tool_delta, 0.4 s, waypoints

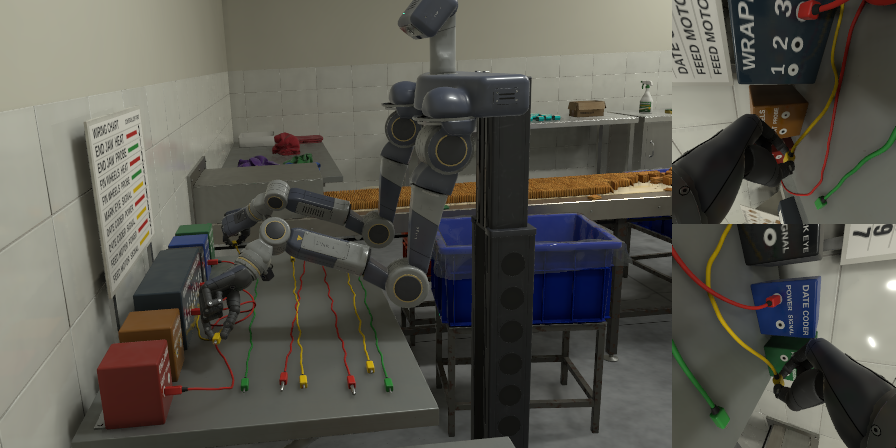R -328 515 1831, -20 71 68, -96 0 -29, 1, tips 15 36 124, 16 59 125, 7 45 63, -10 42 56, -22 41 51. L -260 515 1166, 1 70 -71, 100 0 1, 2, tips 15 -35 124, 16 -58 125, 7 -45 63, -10 -43 56, -22 -42 51. Base. Camera 589, -1 25 97, 100 5 0

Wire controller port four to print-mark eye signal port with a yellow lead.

R514501456477500477499t501513496i502487495m500500500r500502499l501500500 L517500453525501525498t503485495i502515494m500500501r500500500l500500500 B500500500
